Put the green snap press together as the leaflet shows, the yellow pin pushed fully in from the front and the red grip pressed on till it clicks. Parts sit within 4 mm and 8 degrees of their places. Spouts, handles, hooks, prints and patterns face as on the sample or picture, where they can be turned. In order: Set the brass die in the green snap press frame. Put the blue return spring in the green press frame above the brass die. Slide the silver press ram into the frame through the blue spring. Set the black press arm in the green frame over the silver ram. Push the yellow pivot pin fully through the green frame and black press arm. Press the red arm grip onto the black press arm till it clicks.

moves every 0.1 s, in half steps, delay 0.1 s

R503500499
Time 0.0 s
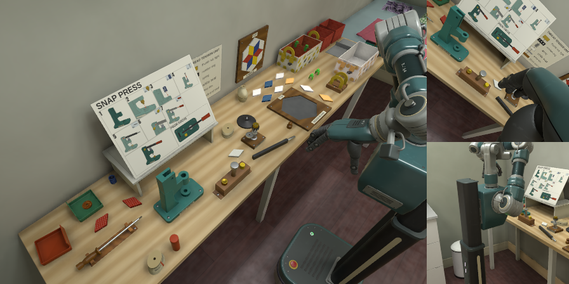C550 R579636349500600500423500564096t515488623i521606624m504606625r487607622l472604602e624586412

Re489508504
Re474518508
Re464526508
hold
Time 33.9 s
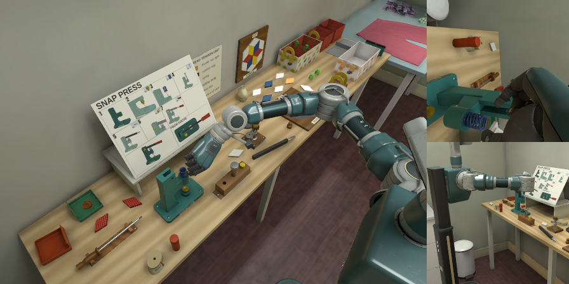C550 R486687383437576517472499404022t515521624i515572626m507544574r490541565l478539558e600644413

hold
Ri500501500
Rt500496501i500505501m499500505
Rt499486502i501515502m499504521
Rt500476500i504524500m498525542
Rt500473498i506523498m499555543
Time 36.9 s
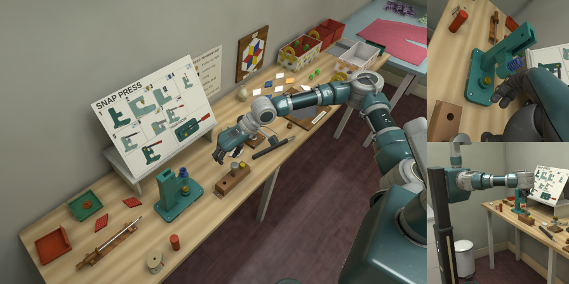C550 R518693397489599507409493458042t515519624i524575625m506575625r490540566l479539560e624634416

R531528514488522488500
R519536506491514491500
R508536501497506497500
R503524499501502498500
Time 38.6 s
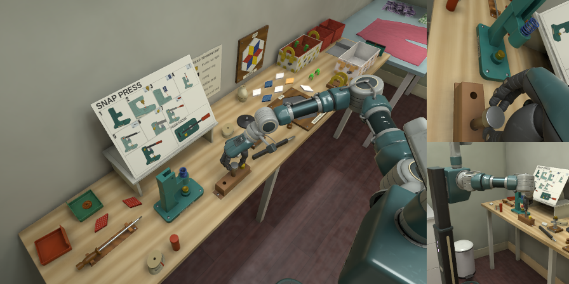C550 R525708400498600499403498475028t515525624i524568625m506568625r490540567l479539560e626638416

Rt501509498i499498499m500498499r500500499l500500499
Rt501518496i499494498m500495498r500500497l500500497
Rt501521495i499491498m500491497
Rt501518495r500500497l501500497
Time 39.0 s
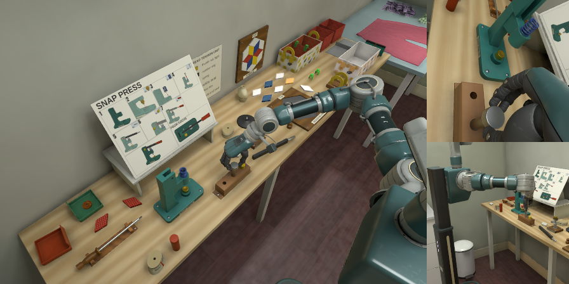C550 R525708400498600499403498475026t515526624i523567625m506567625r490540565l479539559e626638416

Rt501518495i499489498m500490497r500500497
Rm500490496r500500497l500500498
R500498496r500500497l500500498
hold
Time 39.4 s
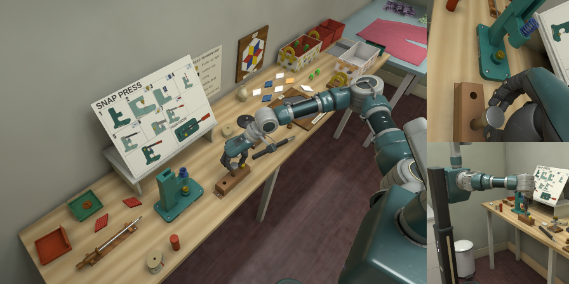C550 R525708400498600499403498475025t515527624i524566626m507567625r490540561l479540555e626638416

R499498497r500501497l500501498
R499498497
hold
R500488496r500501498l500501498
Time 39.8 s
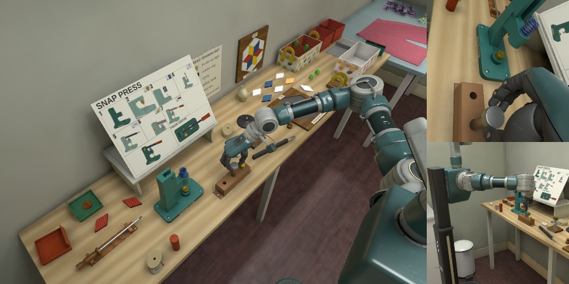C550 R524708400498600499403498475025t515527624i524566626m507567625r490541558l479540553e626638416

R500472496e503486499
R499448497e507480499
R499428497i498490497r499502499e510474498
R492422494500504500500
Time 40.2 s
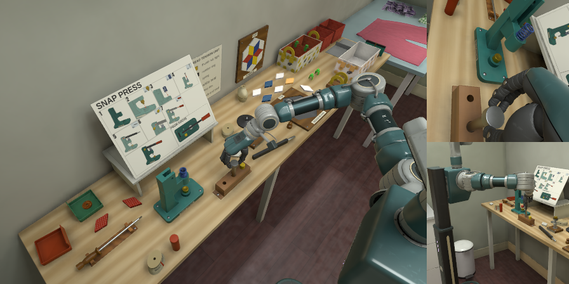C550 R524703400498600499403498475025t515527624i524566626m507567625r490541556l478541551e627635416

R474430488500512500500
R452438480500520500500
R435442475502526501500
R426444473502530501500
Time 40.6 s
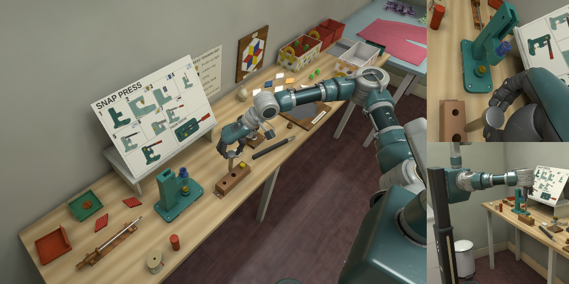C550 R517687397498600499401498485025t515527624i524566626m507567625r490543556l478541551e620627415

R425444473500532500500
R426444473500532500500e420458483
R426442473502532501500e422454478
R426444473502532501500e420458473
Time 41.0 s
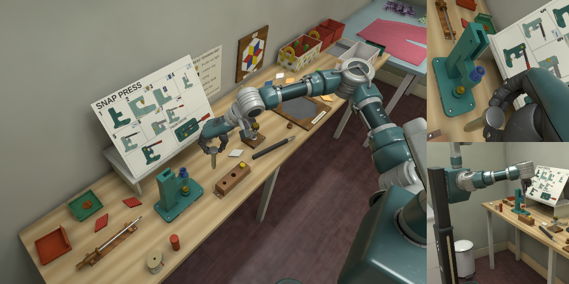C550 R503676393499600499400499505025t515527624i524566626m507567625r490543556l478541551e607620413

R425444471500532500500e419460466
R425446471500532500500
R427452472502532501500
R442474478502526501500
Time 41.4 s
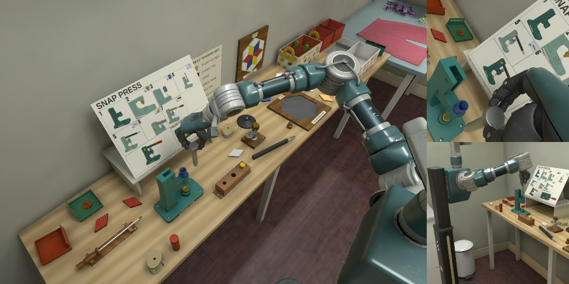C550 R487665387499600499404500529025t515527624i524566626m507567625r490543556l478541551e589611405

R467504485501516503500
R489518495
R499512497500502500500
hold
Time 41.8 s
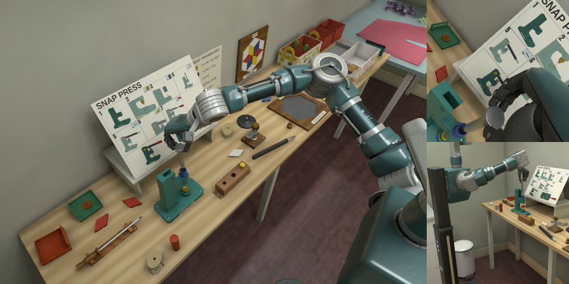C550 R478664384499600500409499542025t515527624i524566626m507567625r490543556l478541551e580610400

hold
hold
R502506496498500504500
R502514496498500505500
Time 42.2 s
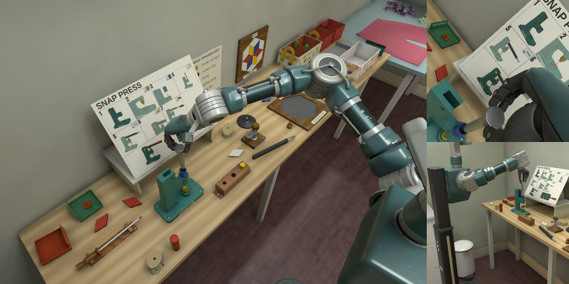C550 R478665384499600500409499542025t515527624i524566625m507567625r490543556l478541551e580610400

R501520498
R499520497
R500522496
R501524494e497508501
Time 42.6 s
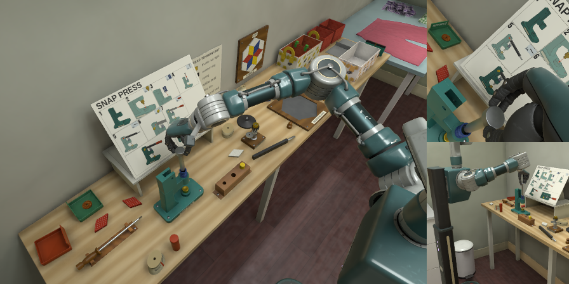C550 R478669384497600498409498542025t515527624i524566626m507567625r490543556l478541551e580613402

R502524496e497508501
R502522496t502519495m499491497e497508501
R501524498
R499524497
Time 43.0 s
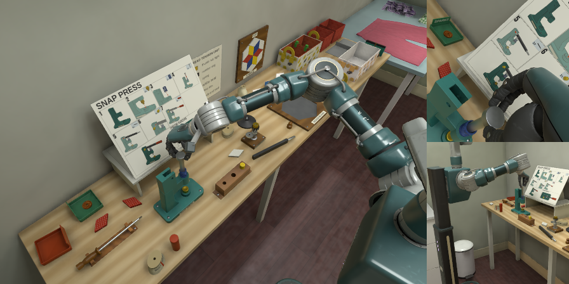C550 R478675384497600498409498542025t515527624i524566625m506567625r490543556l478541551e580614402

R500524496
R502524496
R502530496
R501538498
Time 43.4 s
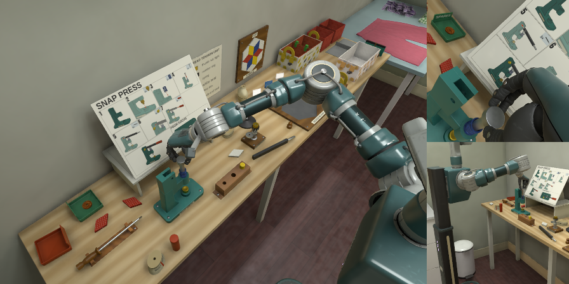C550 R478680384497600498409498542025t515527624i524566626m506567625r490543556l478541551e579617402

R499540497
R499536497
R502528496
R502518496e496504498
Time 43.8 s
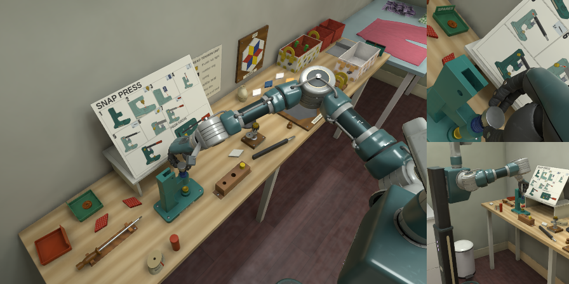C550 R477689384497600498409498542025t515527624i524566626m506567625r490543556l478541551e578622403

R502508496e498502499
Re498500499
hold
hold
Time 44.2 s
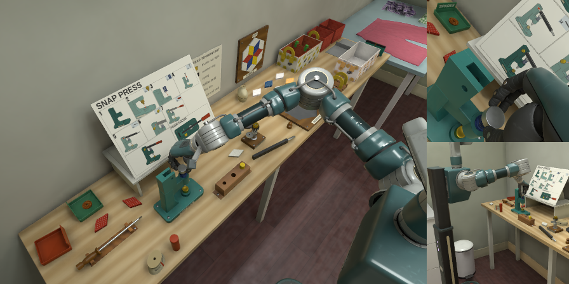C550 R478692384497600498409498542025t515527624i524566626m506567625r490543556l478541551e577622403

Rt502514496i499492498m500493498
Rt500505499i500497499m500498499
Rt500499500i500501500m500501500
R499496497t500499500i500501500
Rt500499500i500502500m500502500
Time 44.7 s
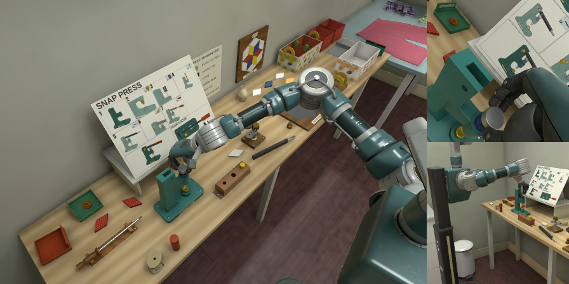C550 R478692384497600498409498542028t515525625i524567626m506568625r490543556l478541551e577622402

Rt500498500i500503500m500502500
R502496496t500495500i500506500m500505500r500499501l500499501
R502492496t500494500i500506500m500506500r500499502l501498503
R502480496t500496500r500498506l501498505
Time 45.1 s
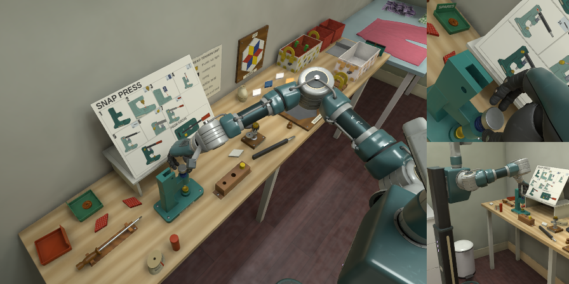C550 R477691384497600498409498542036t515521625i524572626m506572625r490542556l478541552e577622402

R504468500t500505500i500496500m500496500r500498509l501499507
R525472513500504500500t500507499i500497499m500497499
R551488528500508500500t501512498i499495499m500495499r500500502l500500501
R571508541500512500500t500502500i500497500m500497500r500500501l500500501e559500529
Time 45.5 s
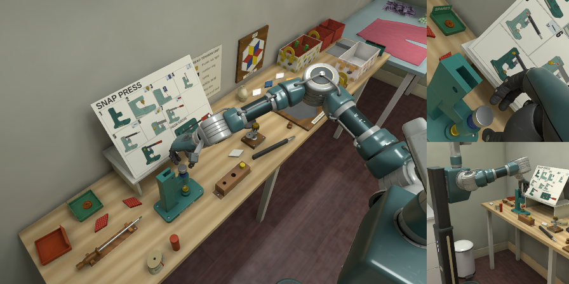C550 R483686387497600498411498545029t515526624i524570625m506571625r490540565l479539559e583619405

R580520547500514500500t500504500i500497500m500497500e570502529
R582528548501516498500t500497501i500500501m500499501e571510528
R582530546501516498500i500500501e570516525
R582528546501514498500e575518523
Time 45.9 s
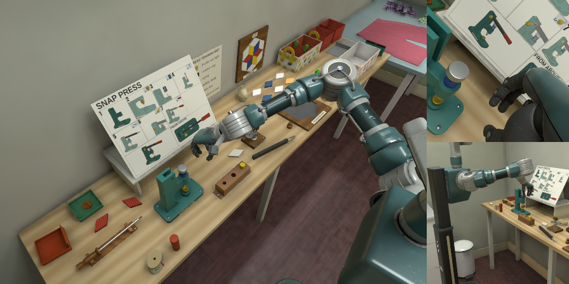C550 R498690397497600499415498553026t515527624i524569626m506568625r490540566l479539559e595620410

R584528547501514498500i500499500e579514518
R583528549501514498500e579514514
R583528549501514498500e576522510
R583528549498516499500e576522506
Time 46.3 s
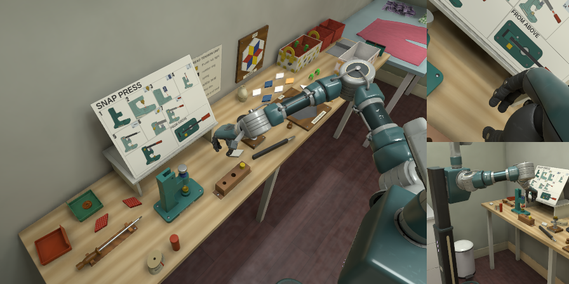C550 R516697408497600499422498562028t515526624i524568626m506568626r490540566l479539559e612624414

R584530547498516499500e576522502
R582526548501514498500e578522498
R582528546501514498500e578522493
R583528549501514498500e573520489
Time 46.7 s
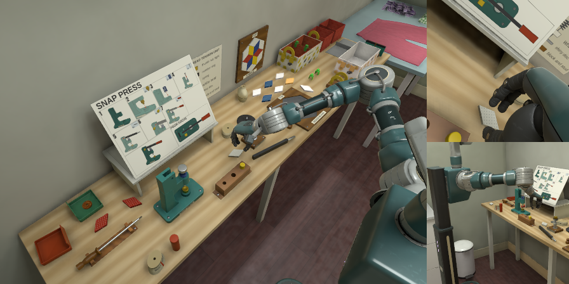C550 R534703420497600498429499571028t515526624i524568626m506568626r490540566l479539559e629628415

R582526548501514498500e576524486
R582526548500516500500e576532482
R583528549501516498500
R583528549501514498500
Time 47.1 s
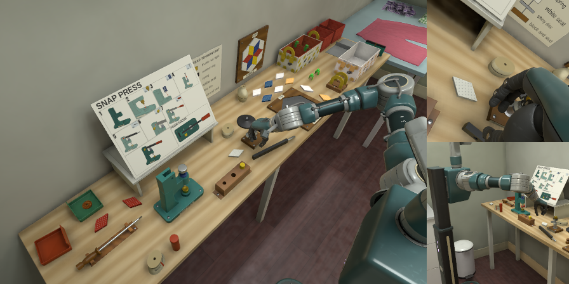C550 R552709431497600499438499578028t515526624i524568626m506568626r490540566l479539559e646634412

R582528546501514498500
R577536544500514500500
R566546539502512501500
R540546523503508499500
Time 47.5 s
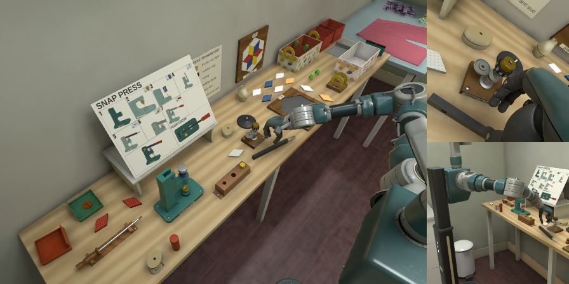C550 R569717442497600499446500584028t515526624i524568626m506568626r490540566l479539559e659638407

R516540507501504498500
R503524499
hold
hold
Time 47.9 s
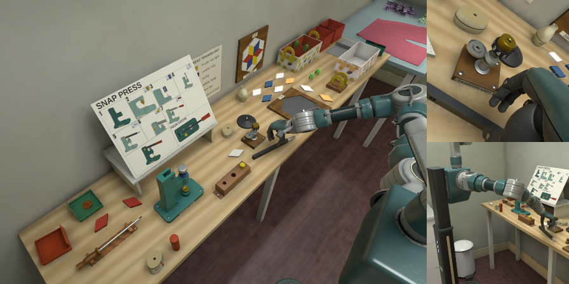C550 R572724444498600499449500586028t515526624i524568626m506568626r490540566l479539559e659640406

hold
R499512497t500502499i500497499m500498499
R497524497t500508498i500495498m500495498r500500499l500500499
R499528497t500502500i500498500m500499500r500501500l501500500
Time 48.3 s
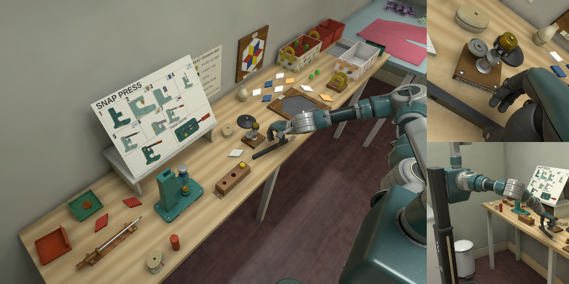C550 R572726444498600499449500586025t515527624i524566625m506567625r490540566l479539559e659640407

R501524498t500505499i500498499m500498499r500500499l500500499
R499520497t500498501i500501501m500499501r500500501l500500501
R500518496t500502501i500497501m500496501
R501510498
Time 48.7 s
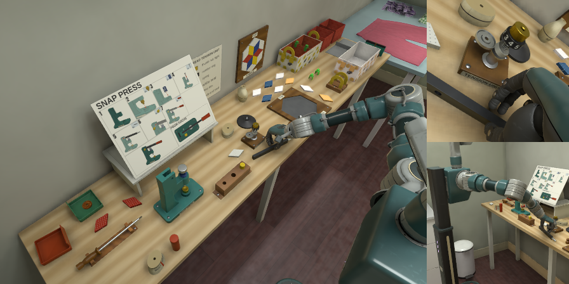C550 R572732444498600499449500586019t515530624i524564625m506564625r490540566l478539559e656641408

R501502498t500504500i500494500m500495500
Rt500505500i500493500m500494500
Ri500494500m500494500
Rt500499500i500498500m500497500
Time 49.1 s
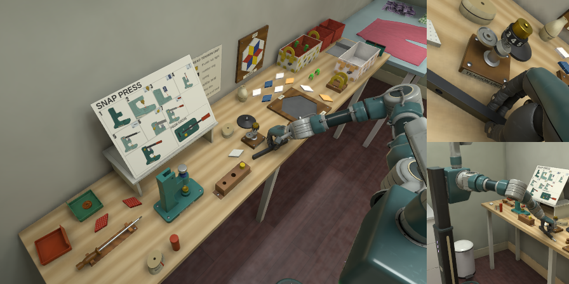C550 R572733444498600499449500586011t515533625i524558626m506559626r490540566l478539560e655641408

Rt500507498i499496498m500497498r500500499l501500499
Rt501515495i498493497m500494496r500500497l501500497
Rt502521492i498491496m500492495
Rt502519493r500500497l501500497
Rt502519493i499490496r500500497l501500497
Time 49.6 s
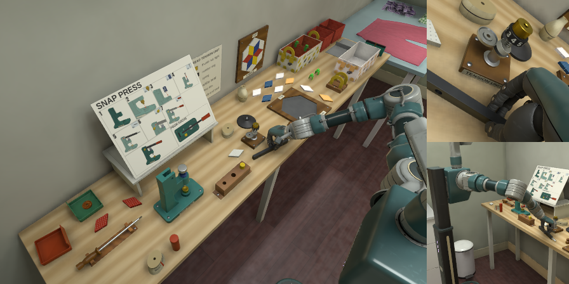C550 R572733444498600499449500586008t515534624i523557626m506557625r490540564l479539557e655641408

Rm499491496r500500497
Rr500500497l500500498
hold
R499496497r500501497l500501498
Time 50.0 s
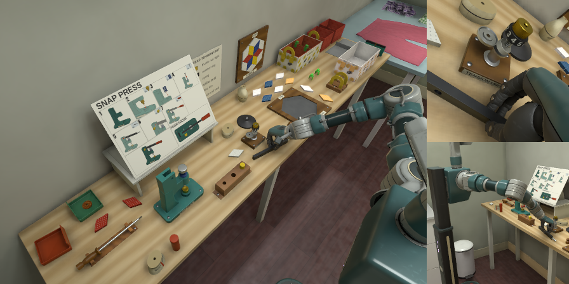C550 R572733444498600499449500586008t515534624i525557625m506557625r490540560l479539554e655641408

hold
hold
R499478497r500501498l500501499
R495458496
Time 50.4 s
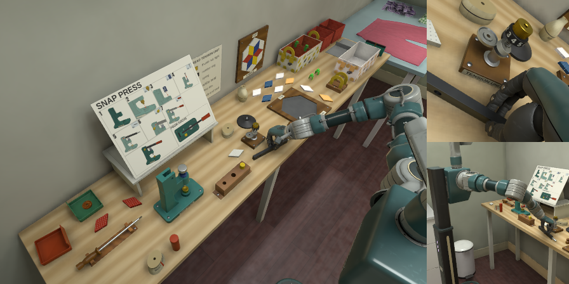C550 R572732444498600499449500586008t515534624i525557625m506557625r490541558l479540552e655641408

R479444484
R459438468r499502499l500501499
R438440457503500499500
R426444449503502499500
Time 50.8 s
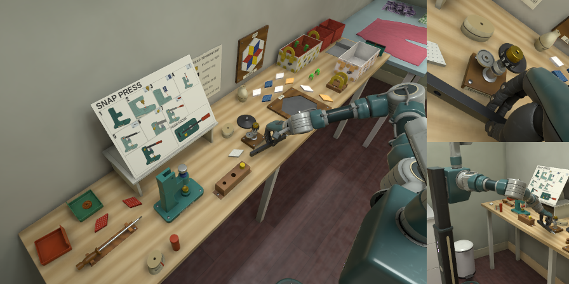C550 R566721440498600500449499586008t515534624i525557625m506557625r490542556l478542551e656640408

R424444446501502498500
R425442447501502498500
R428440446501502498500e430474519
R427440447501502498500
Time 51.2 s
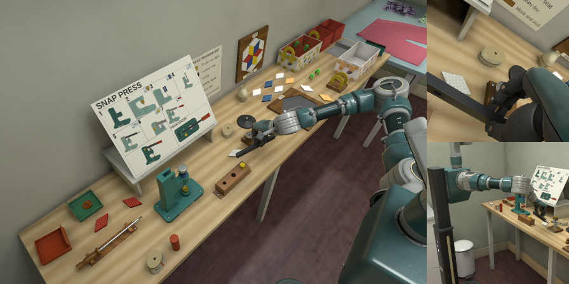C550 R550710429500600501450499587008t515534624i525557625m506557625r490543556l478542551e644637412

R425438447501502498500
R427440447
R427440447501502498500e421470504
R427442447e413468498
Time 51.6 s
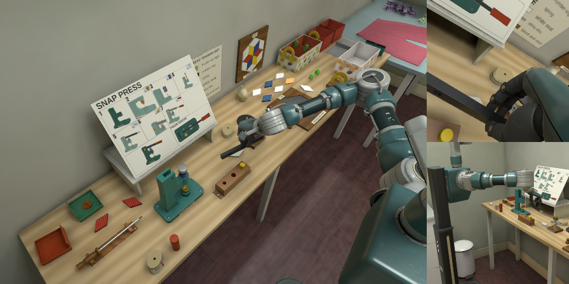C550 R534697418501600501451500587008t515534624i525557625m506557625r490543556l478542551e627631415

R425442447501502498500e411470493
R424446446501502498500e409472487
R423454443501502498500e410472481
R420460444e408480476
